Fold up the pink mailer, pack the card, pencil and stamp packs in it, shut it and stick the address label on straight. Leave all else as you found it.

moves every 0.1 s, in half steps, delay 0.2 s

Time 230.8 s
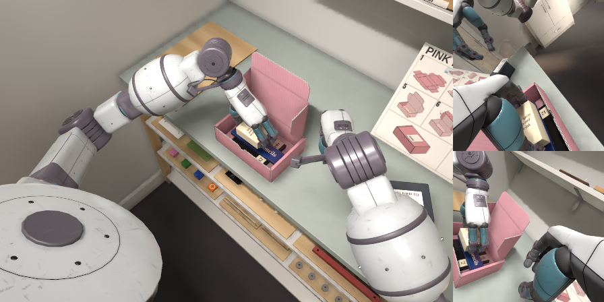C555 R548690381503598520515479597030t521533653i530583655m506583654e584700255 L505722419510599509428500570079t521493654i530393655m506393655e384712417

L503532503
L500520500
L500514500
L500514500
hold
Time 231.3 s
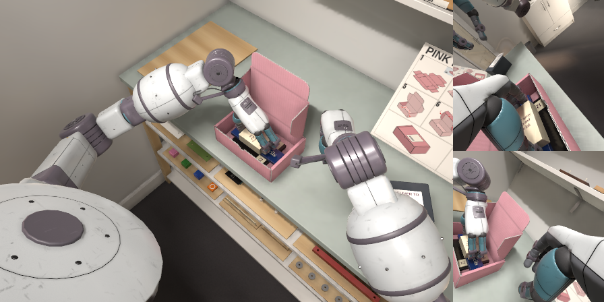C555 R548690381503598520515479597030t521533653i530583655m506583654e584700255 L507731420510599509428500570079t521493654i530393655m506393655e384716415

hold
L500504500t500489500i499507500m501504500
Lt500496500i500502500m500501500
Lt500501500i500499500m500499500
hold
Lt500501500i500499500m500499500
Li500499500m500499500
Lt500503500i500497500m500497500
Lt500506500i500492500m500493500
Li500491500m500494500
Lt500502500i500492500
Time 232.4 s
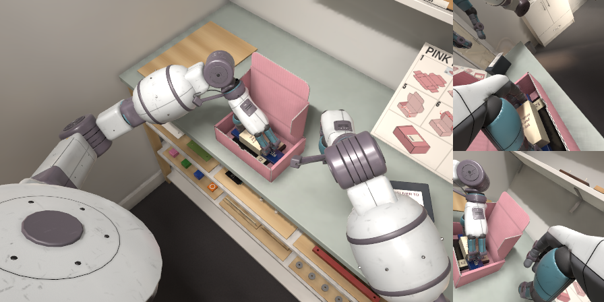C555 R548690381503598520515479597030t521533653i530583655m506583654e584700255 L507732420510599509428501570085t521496653i530391655m506390655e383717415

R503506503501500503500t500498500i500502500m500502500 L500498500i500495500
R513530517503502514500t500495500i500505500m500505500 L498474499
R522560532503506527500t500491500i500508500m500508500 L499446497i500501500
R528574540505508534500t500489500i500510500m500510500 L501434498i500504500
R529576543507508534500t500489500i500511500m500511500 L500434500500498500500
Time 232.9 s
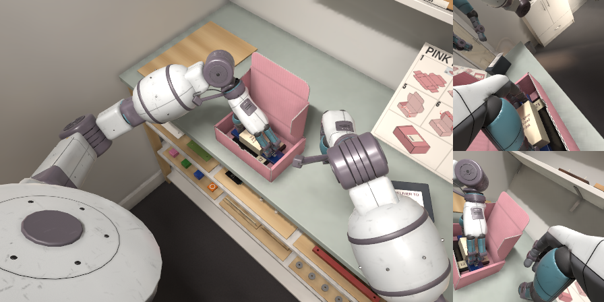C555 R549693383499598521516479596034t521531653i530585655m506585654e584702254 L506730420510599509428501570097t521500653i530380655m506384655e384716415

R527574542507508534500t500489500i500511500m500512500 L497438503499484497500
R523574542505508532500t500491500i500509500 L494442504498472495500t500499500m500501500e478478507
R511572547506506524500i500505500 L492444504496466492500t500496500i500503500m500505500
R498568552505504517500 L493444506496464492500t500492500i500507500m500508500
R482564555 L493446506496464492500t500490500i500510500m500511500
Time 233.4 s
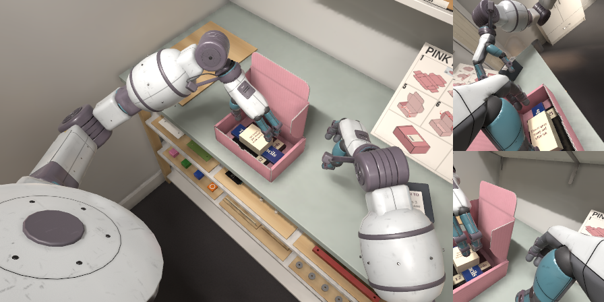C555 R555713395470592526529483594066t521515653i530601655m506602654e576717253 L506713420510599510421502561095t521500653i530384655m506384655e384710418

R469558557 L493446506497466490500t500489500i500511500m500511500
R450550548503502499500e475526533 L493444506497466490500t500490500i500511500m500511500
R438540535 L494444504497466490500t500490500i500511500m500511500
R446526520 L494444504497464490500t500491500i500511500m500511500
R460516511 L494444504496464492500t500491500i500511500m500511500
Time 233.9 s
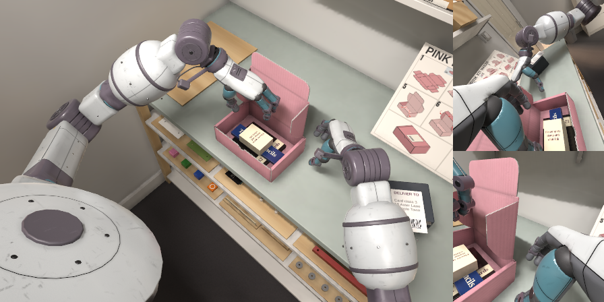C555 R548729409463589528532484593070t521513653i530603655m506603654e569726262 L504698422514598511406510532068t521486653i530398655m506399655e378705419

R477510504 L494444504496466492500t500491500i500511500m500511500
R491504501 L496446505496466492500t500491500m500506500
R498500499 L497448508496466492500t500490500i500506500m500506500
L500452511498464493500t500500499m500502499
L508460514498464493500t501496499i500506499m500505499
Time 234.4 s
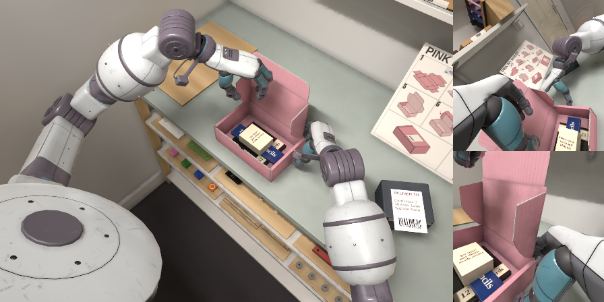C555 R539733412464589529532483593070t521513653i530603655m506603654e565730265 L503682423518598513402518498038t521473654i530414655m506415655e376701421

L514468520499466491500t500498500i500502500m500501500
L522476527499466491500t500498500i500502499
L526480533498464493500t500494499i500504499m500502500
L532486535496464492500t500499500i500499500m499500500
L535492538498466493500t500498500i500501500m500501500
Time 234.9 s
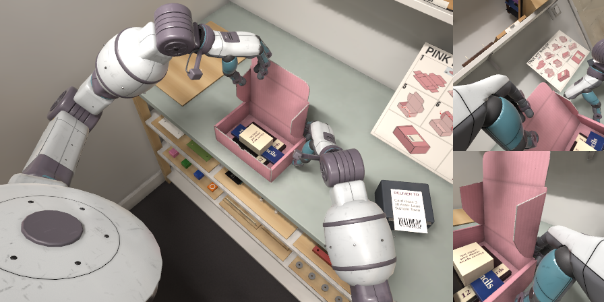C555 R539733412464589529532483593070t521513653i530603655m506603654e565730265 L505672428520597516409525466027t522467653i530419655m506419655e382698423

L537494539498466493500t500501501i500497501m500499500
L537494539498466493500
L529496530500472496500
L518498520501482496500
L507498509
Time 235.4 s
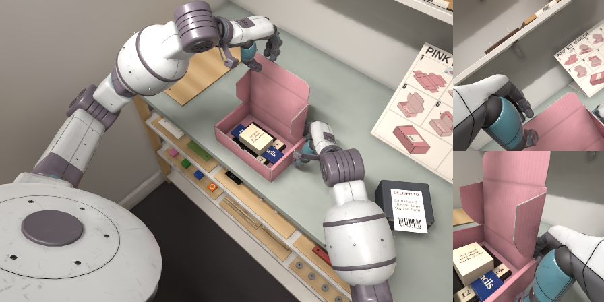C555 R539733412464589529532483593070t521513653i530603655m506603654e565730265 L515669439521596519427529437026t522465653i530419655m506419654e396698425

L501500503502498501500
hold
L502502501500500500500
L502504501
L500518500501500498500
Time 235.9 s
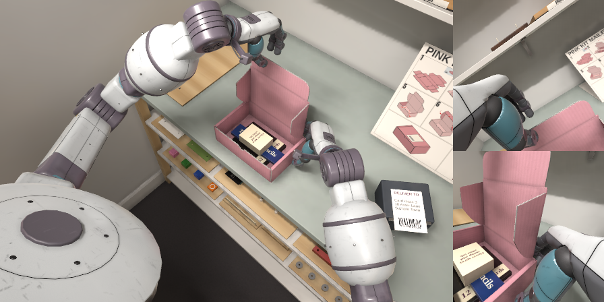C555 R539733412464589529532483593070t521513653i530603655m506603654e565730265 L517669441521595521433530432026t522466653i530419655m506419654e399697425

L500534500503500497500
L502542501503500497500
L502538501503500497500e475518493
L501524498
L500508500
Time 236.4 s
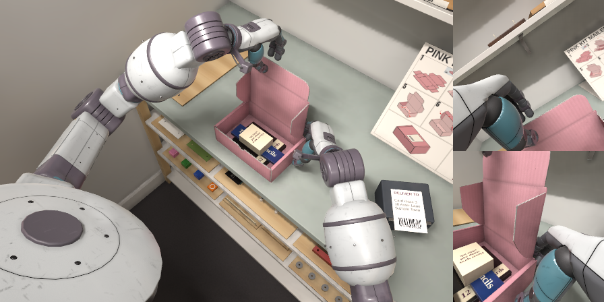C555 R539733412464589529532483593070t521513653i530603655m506603654e565730265 L517675442522595523434532432026t522466653i530419655m506419654e396701423

hold
L500500500t500497500i500502500m500502500
Lt500494500i500506500m500505500
hold
Lt500495500i500506500m500505500
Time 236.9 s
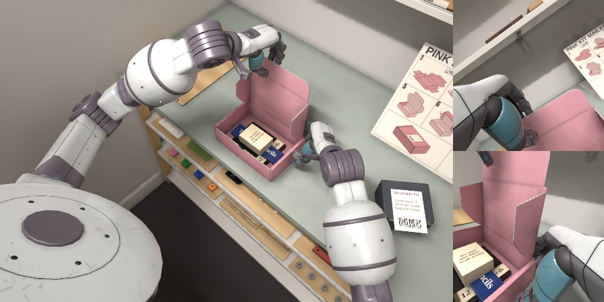C555 R539733412464589529532483593070t521513653i530603655m506603654e565730265 L518678442523594523434533432024t522464653i530420655m506420654e394702423

Lt500495500i500506500m500505500
Lt500495500i500506500m500505500
Lt500495500i500506500m500505500
Lt500495500i500506500m500505500
Lt499495500i500506500m500505500
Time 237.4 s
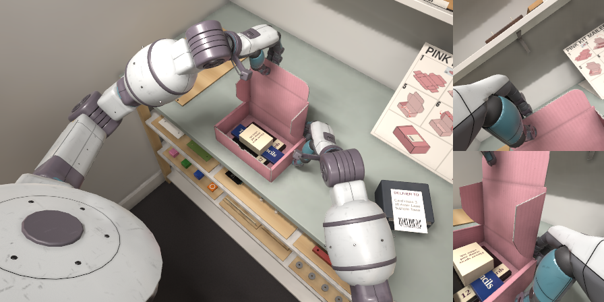C555 R539733412464589529532483593070t521513653i530603655m506603654e565730265 L518678442523594523434533432007t522456653i530429655m506428655e394702423

Lt499497500i500502499m500505500
Lt500494498i500506498m500501499
Lt502483493i499512495m500504497
Lt503473488i499518492m500507495
Lt503471487i499520491m501509495
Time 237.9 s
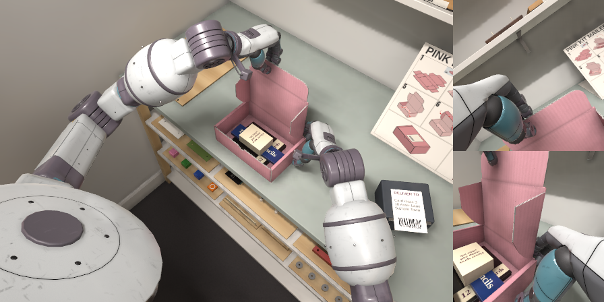C555 R539733412464589529532483593070t521513653i530603655m506603654e565730265 L518678442523594523434533432000t522453654i530433655m506432655e394702423

L498500499503500497500
L494500493513500488500
L488502487523500479500
L483504483527500474500
L481506482527500474500
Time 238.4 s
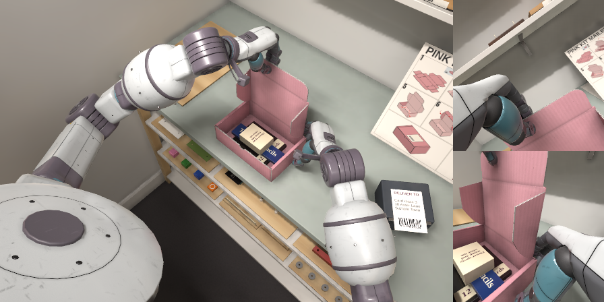C555 R539733412464589529532483593070t521513653i530603655m506603654e565730265 L517678441529591529436541434000t522451653i529434655m506433654e392704422

L482508480529500472500
L480512480529500472500
L480516478527502472500
L480516480527502472500
L480520480529500474500e445556446
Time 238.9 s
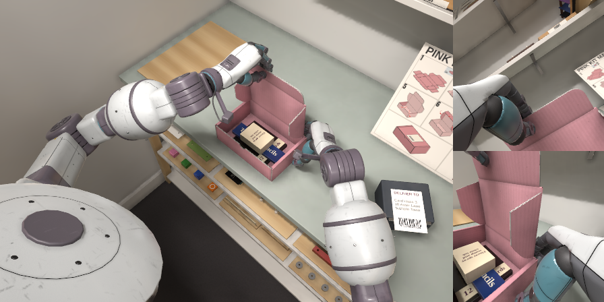C555 R539733412464589529532483593070t521513653i530603655m506603654e565730265 L513679437549571550450570449000t522451653i529433655m507432654e375715414

L482524480529500474500e453560438
L483534481524500475500t504473489i499521491e460568430
L485542482520500480500
L490550488515500488500
L494554493509498493500t504481493i504519493m500508497
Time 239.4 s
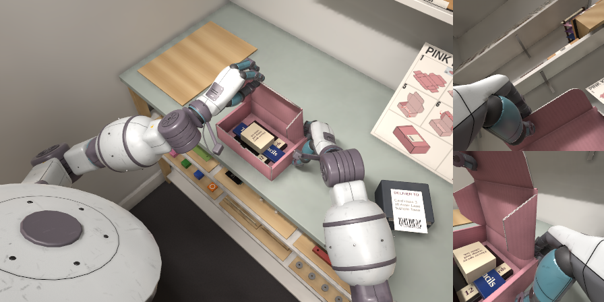C555 R539733412464589529532483593070t521513653i530604655m506603654e565730265 L507683431563545563469589468000t521450652i526433655m506431654e361730399

L496554494t502494498i503507498m500503499
L499548491t500500499i500499500m500499500
L501544492t499499499m500498500e491518473
Ri500498500 L504546495497500501500t500498499i499500499m500499500e492516476
L506546502t500498499i500502499m500502499e496516477
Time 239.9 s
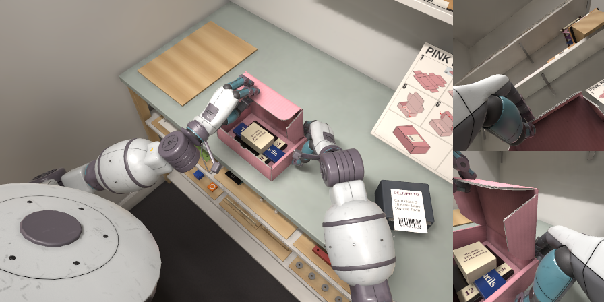C555 R539733412464589529532483593070t521513653i530604655m506603654e565730265 L505692428565537567474593474003t521453653i526429656m506429655e355741385

L509544505t500499499i500502498m501502498e498514482
L512540509t500502499i501498498m501502497
L511534510t501506499i501493498m501500496
Ri501498500 L507520509t501508500i504492498m500497498
L503510503m499498499
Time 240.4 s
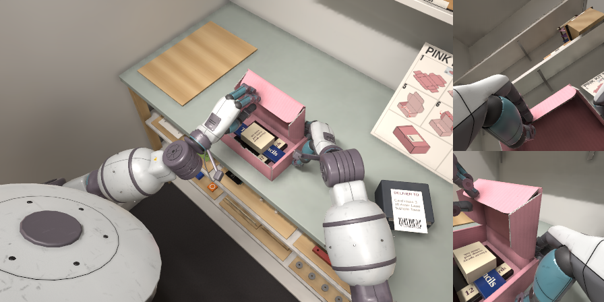C555 R539733412464589529532483593070t521512653i530603655m506603654e565730265 L506701428565537567474593474012t520456652i526425654m507423655e354745379

Li503499500m499500499
Lt500501501i501501502
Lm499502500
Ri500499500 L499500502i500503501
L494480498m500502501
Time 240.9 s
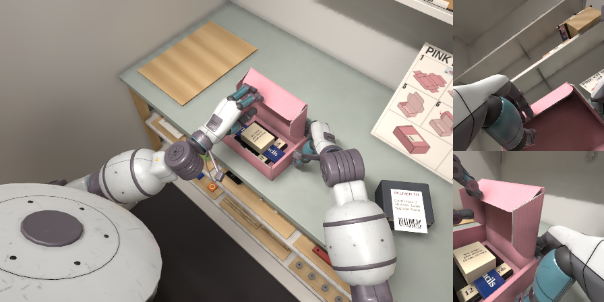C555 R539733412464589529532483593070t521512653i530603655m506603654e565730265 L506702428565537566474593474025t521464653i530418655m506418653e355746379

L493456495i500503499e498478529
L501442503i500502499e509468544
Ri499499500 L509438510500500500500i500502499e521468548
L506450507e516476538
L497462497e506482525
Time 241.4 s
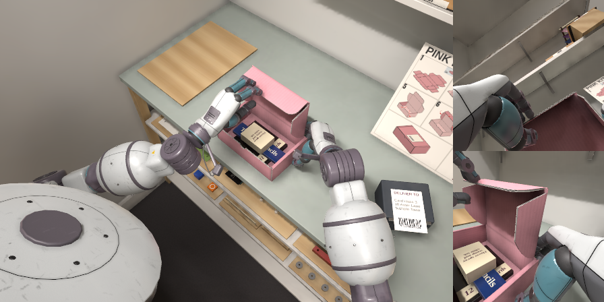C555 R539733412464589529532483593070t521512653i530603655m506603654e565730265 L506692428565537566474593473022t521464654i530422654m506420654e355742384

L483460483e491480518
L472454473i500499500e484476515
L480470480
Ri501500500
hold
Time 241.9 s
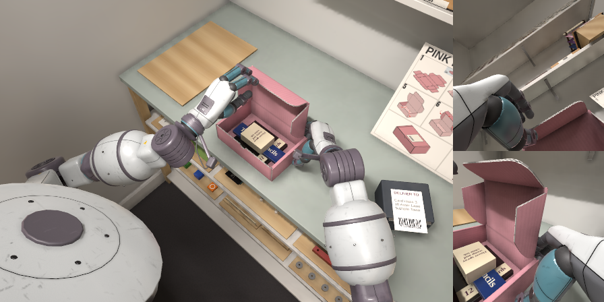C555 R539733412464589529532483593070t521512653i529603655m506603654e565730265 L502681425565537566474593473022t521464654i530422654m506420654e356735392

L500502500
L502498501499502502500t500501499i500498500m500499500
L515488506492506510500t500505499i500494500m500495500
R501500498500502500500 L529480513485510522500t500508500i500491501m500492501
R503500497500504500500 L537476516483512528500t500509500i500490500m500491500
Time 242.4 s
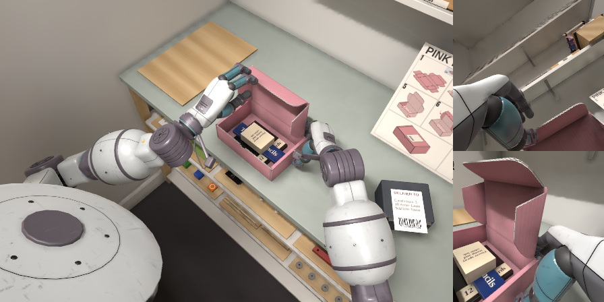C555 R539733412464589529532483593070t521512653i530603655m506603654e565730265 L503680425565539565472592473023t521464653i530420654m506420654e355734392

R503500497500504500500 L537476516481512527500i500494500
L536478513481512527500
L534478512481512529500e538420559
L534478512481514529500
L536480511481514527500
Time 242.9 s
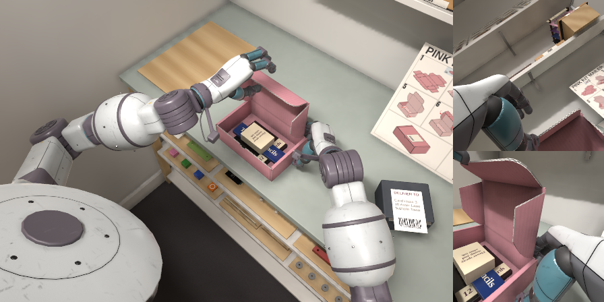C555 R539733411465589529535483592070t521512653i530603655m506603654e565731264 L512676428558563551448577464043t521474653i530410654m506410654e364715411

L537486509481514527500
L537490505481512527500
L535494502481512527500
L537498499481514527500
L536502496481514527500
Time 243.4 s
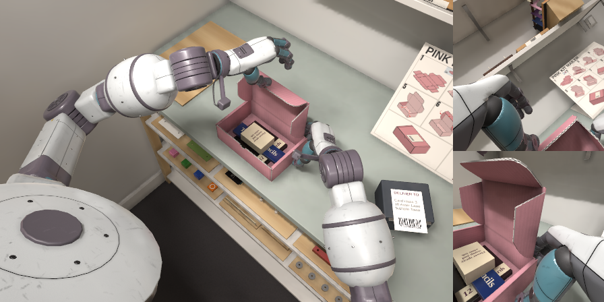C555 R539733411465589529534483592070t521512653i530603655m506603654e565730264 L522673430543584533426554460043t521474653i530410654m506410654e378700422

L537510492481512527500
L536516488483512528500
L535520485483512528500
L533520485482512525500e564476506
L532522484483510524500
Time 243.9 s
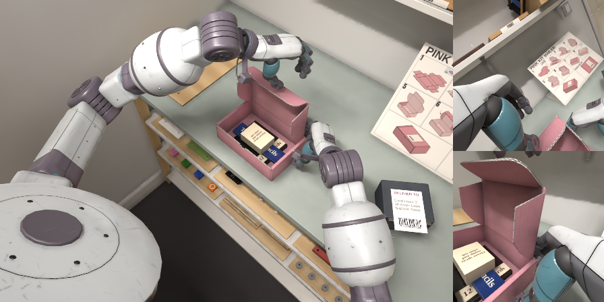C555 R539733411465589529535483592070t521512653i530603655m506603654e565730264 L531676427522597513410525463043t521474653i530410654m506410654e397692426

L514530486490506516500
L495534485
L476528478502500494500
L466518470504500489500
L463518467505500487500
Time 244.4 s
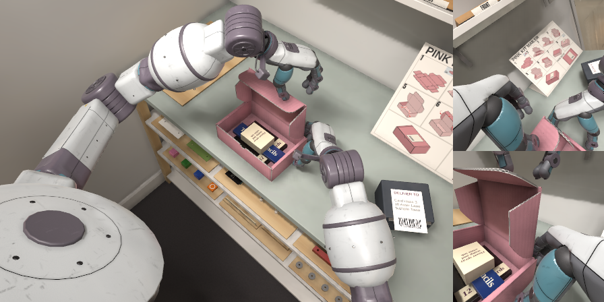C555 R540733411464589530535483592070t521512653i530603655m506603654e565731264 L534684422508600503406509467043t521474653i530410654m506410654e407690427

L463520467505500487500t501502501
L463524467503500486500
L463528467503500486500
L466532470505500487500
L468536471505500487500t500501500
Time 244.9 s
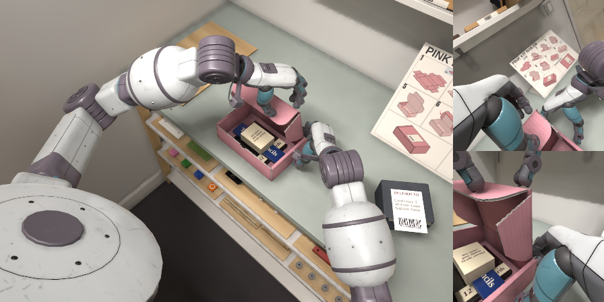C555 R540733411464589530535483592070t521512653i530603655m506603654e565731264 L524689413521598507408522468043t522474653i530410654m506410654e393697425

L471546474502500488500
L473552480503500491500e435520480
L478558484503500492500i500498501
L483562489503500492500
R501504503 L488560491503500491500t500499500
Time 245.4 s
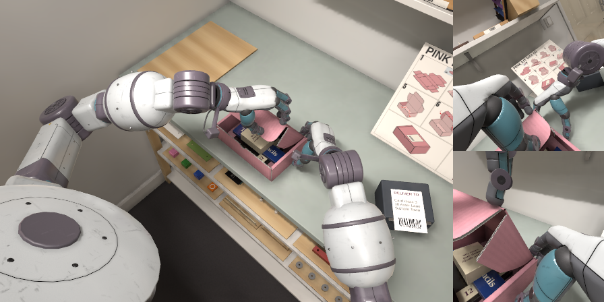C555 R539733411465589530535483592071t521512653i530604655m506603654e565731264 L516696405534593512412536470044t522476654i530413653m506410654e375703420

L490552492504500489500
L492552493504500489500
L496550499504500489500t500498499
L505534508
L510516512t499497499
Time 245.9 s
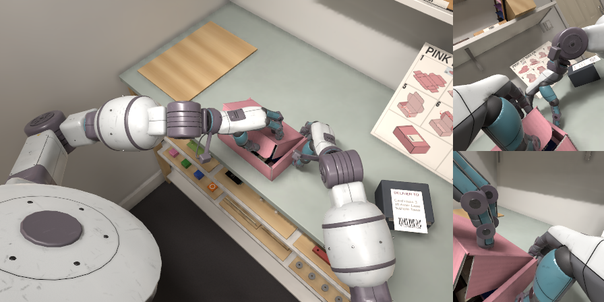C555 R539733411465589530534483592070t521512653i530603655m506603654e565731264 L514711403542589514415545471046t522476654i530409655m506410654e362709413

L506518507
Ri500499500 L498528499t499493500i500504500m500501500
L495524496501500498500
Ri499499500 L494516493500498500500t500493499i500504499
L489510490496492511500t500495499
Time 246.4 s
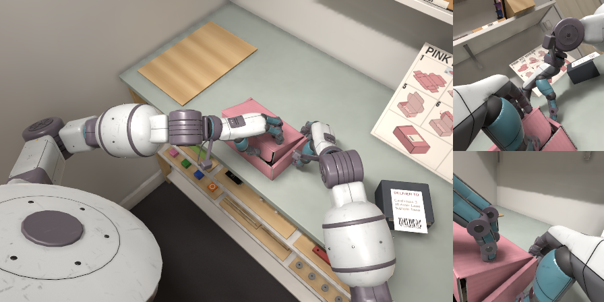C555 R540733411464589530535483592071t521512653i530604655m506603654e565731264 L514717404544589515416547471045t522476653i530409655m506410654e359713410

Ri500498500 L485506484492486521500e531496514
L483502481488484526500t500497500i500505500m500502500
L484502479488484526500t499503500i500499500m500499500
Ri500501500 L485506482488484526500t499504501i500498501
Ri500501500 L486510486488482526500
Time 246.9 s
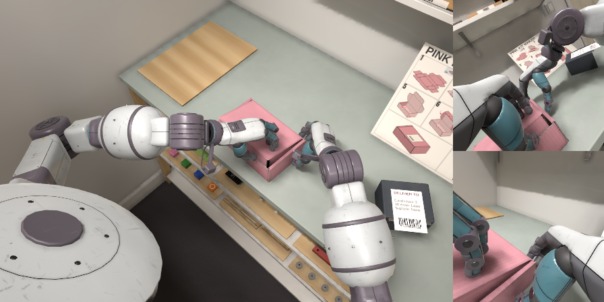C555 R539733411464589530535483592070t521512653i530603655m506603654e565731264 L510719400530595512414533460039t522470653i530412654m505410654e363713412

L490516492488482526500i500499500
L495518496489484524500m501502500
L498516499493490514500
L498514499i500501500
L498514499m500502500
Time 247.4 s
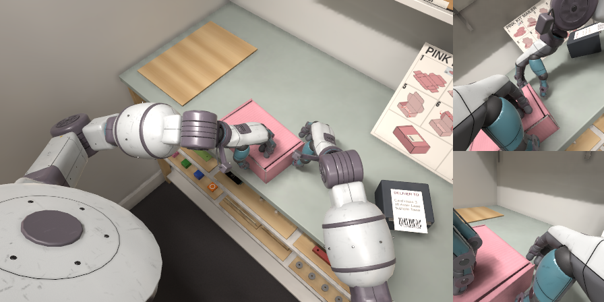C555 R540733411465589529535483592070t521512653i530603655m506603654e565731264 L506722397509599505417510445045t521475654i530409655m506409654e377715414

L500514500
L500514500
hold
hold
hold
R530486507508502495500t500504500i500496500m500497500 L498498516498516506500t500495500i500503500m500504500
